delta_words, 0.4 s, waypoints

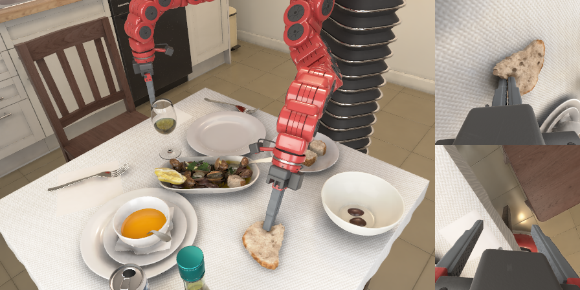R -259 591 1057, 0 100 0, -20 0 98, 80. L 76 623 514, -28 87 -41, -49 -50 -71, 2. Camera 641, -4 61 79, 100 6 0

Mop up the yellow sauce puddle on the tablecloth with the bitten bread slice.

R near 1 L left 12 near 10 tipaway 0 open 4
